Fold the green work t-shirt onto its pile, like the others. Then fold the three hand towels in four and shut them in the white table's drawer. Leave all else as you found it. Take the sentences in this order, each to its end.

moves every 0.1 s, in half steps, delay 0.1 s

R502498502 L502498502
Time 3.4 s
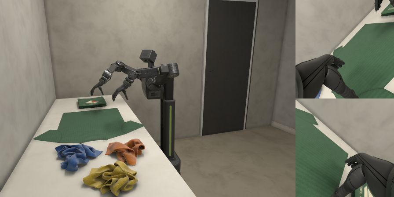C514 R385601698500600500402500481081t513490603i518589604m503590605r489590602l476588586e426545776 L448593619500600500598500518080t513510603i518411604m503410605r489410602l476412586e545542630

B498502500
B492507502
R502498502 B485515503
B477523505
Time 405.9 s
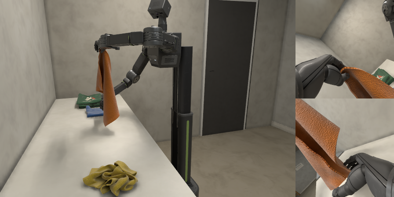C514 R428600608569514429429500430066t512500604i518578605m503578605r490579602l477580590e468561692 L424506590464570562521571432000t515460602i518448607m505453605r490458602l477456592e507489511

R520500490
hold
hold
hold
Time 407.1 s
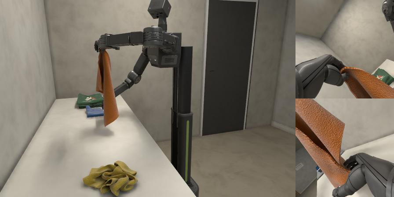C514 R432600605569514429429500430065t512500604i518578605m503578605r490579602l477580590e470562692 L424506590463570562521571432000t515460602i518448607m505453605r490458602l477456592e507489511

hold
hold
hold
hold
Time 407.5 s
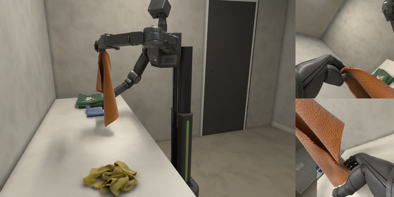C514 R432600605569514429429500430065t512500604i518578605m503578605r490579602l477580590e470562692 L424506590463570562521571432000t515460602i518448607m505453605r490458602l477456592e507489511

hold
hold
hold
hold
hold
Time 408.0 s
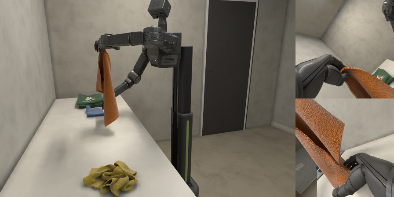C514 R432600605569514429429500430065t512500604i518578605m503578605r490579602l477580590e470562692 L424506590464570562521571432000t515460602i518448607m505453605r490458602l477456592e507489511

hold
hold
hold
hold
Rt500501500i500499500r500496500l500497501
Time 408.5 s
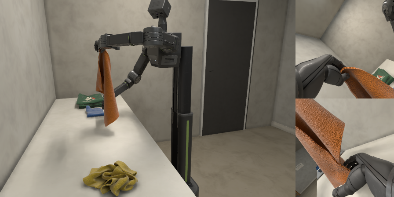C514 R432600605569514429429500430065t512500604i518578605m503578605r490579602l477580590e470562692 L424506590463570562521571432000t515460602i518448607m505453605r490458602l477456592e507489511

Rt501512501i499493501m500497500r500494500l500494502
Rt500503500i500497500r500498500l500498501
Rt501513500i500493500m500496500r500496500l500496501
Rt500497499i500501499m500499500r500499500
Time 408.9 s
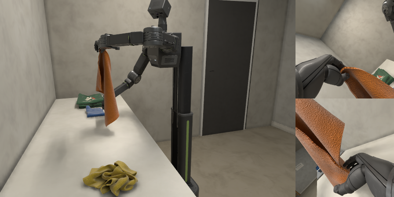C514 R432600605569514429429500430056t513507605i518574606m503576605r490574602l477576591e470562692 L424506590464570562521571432000t515460602i518448607m505453605r490458602l477456592e507489511

Rt500501500i500499500m500499500r500497500
Rt500512499i500492500m500494500r500493500l500494500
Rt500502500i500496500m500497500r500497500l500498500
Rt500504500i500497500r500497500l500497500
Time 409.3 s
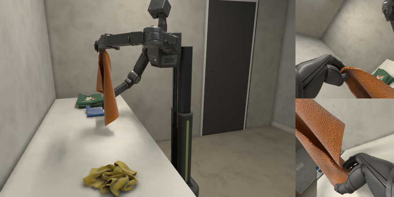C514 R432600605569514429429500430044t513514605i518568605m503572605r490569602l477570592e470562692 L424506590464570562521571432000t515460602i518448607m505453605r490458602l477456592e507489511

Rt499494500i500502500m500498500r500501500l500502500
Rt500499500i500499500m500496500r500498500l500499500
Rt500504500i500497500m500499500r500495500l500496500
Rt500500499i500499500m500499500r500498500l500497500
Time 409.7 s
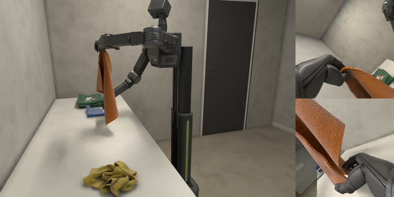C514 R432600605569514429429500430044t513512605i518568605m503569605r490568602l477570592e470562692 L424506590464570562521571432000t515460602i518448607m505453605r490458602l477456592e507489511

Rt500503500i500496500m500495500r500497500l500497500
Rt501512498i500493499m500495499r500496500l500496500
Rt500499500i500499500m500499500r500499500l500499500
Rt500499500i500501500m500499500
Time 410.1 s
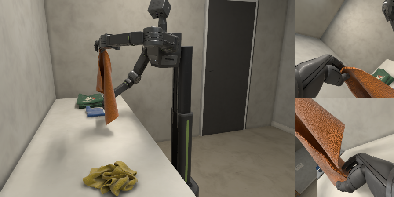C514 R432600605569514429429500430032t513519604i518562605m503565605r490563602l477565592e470562692 L424506590464570562521571432000t515460602i518448607m505453605r490458602l477456592e507489511

Ri500502501m500499501r500501500l500501500
Rt500502500i500497500m500496500r500497500l500497500
Rt500506500m500499500r500495500l500495500
Rt499500500i500499500m500499500r500497500l500499500
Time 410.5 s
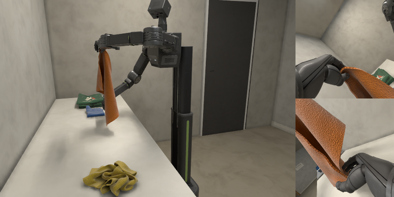C514 R432600605569514429429500430034t513516604i518562605m503563605r490563602l477564592e470562692 L424506590463570562521571432000t515460602i518448607m505453605r490458602l477456592e507489511

Rt500505500i500497500m500498500r500497500l500497500
Rt501515496i500491498m500494498r500496500l500496500
Rt500502500i500497500m500497500r500498500l500498500
Rt500504500i500497500m500498500r500496500l500496500
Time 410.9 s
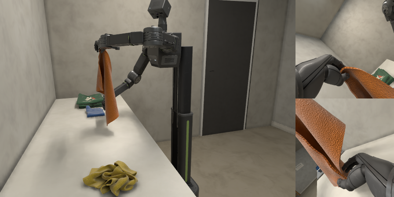C514 R432600605569514429429500430019t513526603i518556604m503559604r490558602l477560592e470562692 L424506590464570562521571432000t515460602i518448607m505453605r490458602l477456592e507489511

Rt501511497i500493499m500496500r500496500l500496500
Rt503525490i499486496m501492498
Rt504532483i499481493m501489497r500496500l500496500
Rt504526484i499483492m500490496r500496500l500496500
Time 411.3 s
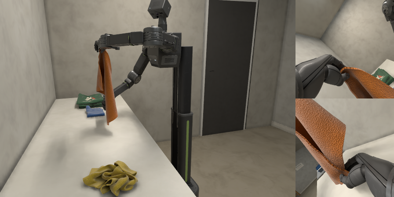C514 R432600605569514429429500430004t514536601i517551604m504554604r490554602l477556592e470562692 L424506590464570562521571432000t515460602i518448607m505453605r490458602l477456592e507489511

Rt504526484i499481492m500492497r500496500l500496500
R503498504m500492497l500497500
Rt505526484i501480492r500498500l500497500
Rt506527483i504479491m501491497r500498500
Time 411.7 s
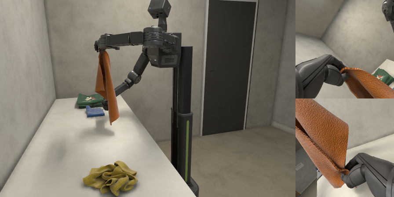C514 R432600605569514429429500430002t512537600i513552604m503551603r490550602l477552592e470562692 L424506590463570562521571432000t515460602i518448607m505453605r490458602l477456592e507489511

R502498502i500478491r500497500l500498500
Rm501489496l500498500
Ri499478490
Rt505527482i498477490r500498500l500498500
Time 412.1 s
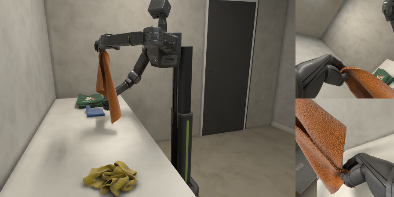C514 R432600606569514429428500430000t513538601i518551605m504551604r490547602l477549592e471562693 L424506590463570562521571432000t515460602i518448607m505453605r490458602l477456592e507489511

Rt505528482
Rm500489495
Rm500488495l500499500
Rt505529481i496477489r500499500l500499500
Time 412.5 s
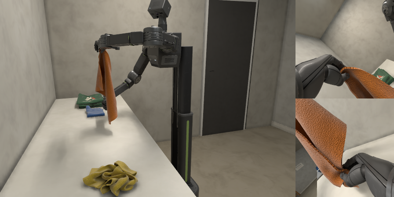C514 R432600606569514429429500430000t514538601i520551605m504551605r490545602l477547592e471562693 L424506590464570562521571432000t515460602i518448607m505453605r490458602l477456592e507489511

hold
Rl500499500
hold
hold
